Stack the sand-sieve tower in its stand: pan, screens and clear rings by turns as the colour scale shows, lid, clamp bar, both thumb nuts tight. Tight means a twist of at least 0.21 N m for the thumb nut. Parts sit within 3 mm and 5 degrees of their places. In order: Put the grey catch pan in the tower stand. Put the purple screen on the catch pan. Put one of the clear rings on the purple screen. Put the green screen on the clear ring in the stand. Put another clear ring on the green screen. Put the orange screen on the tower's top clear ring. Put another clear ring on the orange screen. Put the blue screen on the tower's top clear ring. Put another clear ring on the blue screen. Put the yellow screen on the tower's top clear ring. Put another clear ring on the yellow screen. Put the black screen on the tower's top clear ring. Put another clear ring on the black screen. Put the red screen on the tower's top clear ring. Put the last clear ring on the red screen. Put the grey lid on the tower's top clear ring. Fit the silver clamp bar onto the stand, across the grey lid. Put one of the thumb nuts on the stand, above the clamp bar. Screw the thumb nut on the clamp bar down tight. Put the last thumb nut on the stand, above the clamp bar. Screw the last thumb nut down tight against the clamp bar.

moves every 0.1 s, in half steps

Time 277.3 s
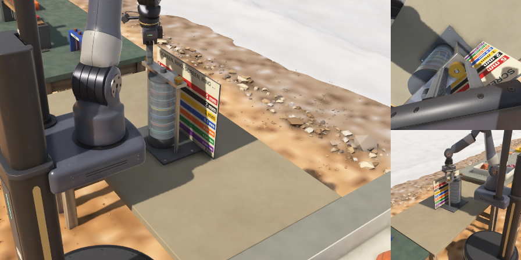C533 R467670627500600500477500597036e448559563

R500498500500390500500
R499500498500390500500
R501500497502390499500
R501498497502392499500
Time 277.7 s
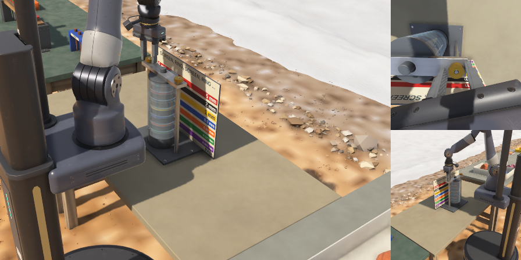C533 R467670628500600500413500549036e448559563

R501498497499392498500
R502500499499390498500
R502500499500390500500
R501498497500390500500
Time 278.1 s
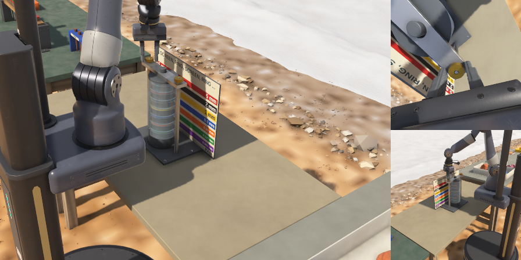C533 R467670628500600500405500470036e448559563

R499498498502390499500
R499498498502390499500
R501500497499390498500
R501500497499398498500
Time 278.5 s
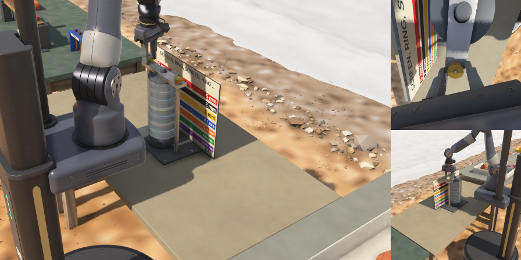C533 R467670628500600500458500409036e448559563

R501500497500436500500
R501498497500478500500
hold
hold
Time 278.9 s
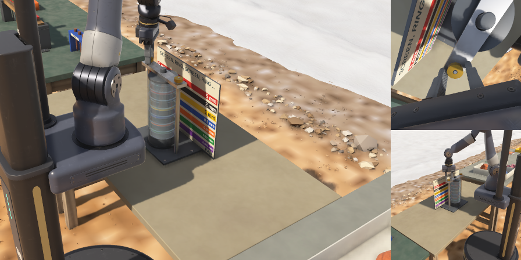C533 R467670628500600500485500401036e448559563

R499498498500512500484
R501500497500530500500
R501500497501562502500
R501500495501594502500
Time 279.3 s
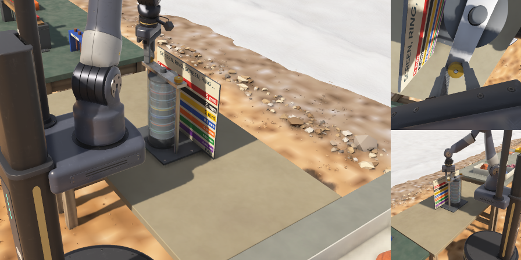C533 R467670628500600500462500407028e448559563

R500500496500608500500
R500500496500610500500
R500500496498610501490
R500500496499612503500
